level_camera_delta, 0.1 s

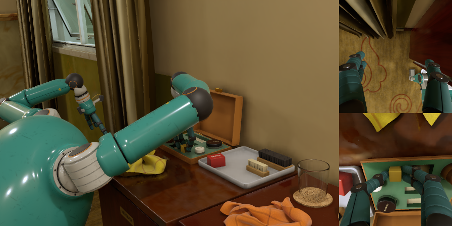R 21 478 1313, 0 100 0, -52 0 86, 30, tips 0 -24 146, 12 23 146, -12 23 146. L -339 479 1594, 29 94 17, 51 0 -86, 126, tips 0 75 145, 12 -74 147, -12 -74 147. Base. Camera 520, -2 26 97, 100 7 0

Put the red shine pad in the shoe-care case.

R500500500500500500503t500498500i500501500m500502500 B500500500
